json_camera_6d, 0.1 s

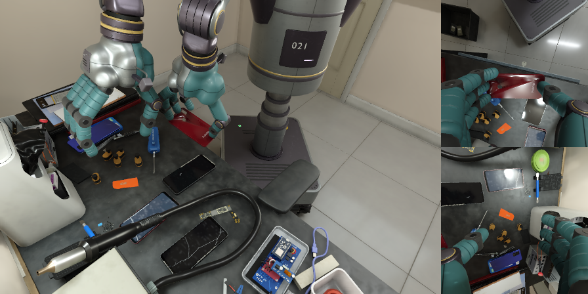R -263 -37 664, -24 83 50, -71 20 -68, 129, tips 0 -80 232, 37 76 235, 0 77 235, -37 77 235. L -79 -88 827, -12 52 85, 81 54 -22, 118, tips 0 71 232, 37 -50 233, 0 -76 235, -37 -76 234. Camera 646, 5 -70 -71
{"right": {"position": [-0.263, -0.037, 0.664], "rotation": [0.666, 0.517, -0.537, -0.706, 0.205, -0.678], "gripper": 0.129, "thumb": [0.000, -0.080, 0.232], "index": [0.037, 0.076, 0.235], "middle": [0.000, 0.077, 0.235], "ring": [-0.037, 0.077, 0.235]}, "left": {"position": [-0.079, -0.088, 0.827], "rotation": [0.576, -0.659, 0.483, 0.809, 0.544, -0.222], "gripper": 0.118, "thumb": [0.000, 0.071, 0.232], "index": [0.037, -0.050, 0.233], "middle": [0.000, -0.076, 0.235], "ring": [-0.037, -0.076, 0.234]}}

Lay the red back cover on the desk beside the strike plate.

{"right": {"position": [-0.298, -0.079, 0.673], "rotation": [0.638, 0.531, -0.557, -0.713, 0.134, -0.689], "gripper": 0.129, "thumb": [0.000, -0.080, 0.232], "index": [0.037, 0.076, 0.234], "middle": [0.000, 0.077, 0.235], "ring": [-0.037, 0.078, 0.235]}, "left": {"position": [-0.096, -0.087, 0.843], "rotation": [0.635, -0.582, 0.509, 0.767, 0.551, -0.328], "gripper": 0.104, "thumb": [0.000, 0.038, 0.227], "index": [0.037, -0.050, 0.233], "middle": [0.000, -0.053, 0.233], "ring": [-0.037, -0.053, 0.233]}}
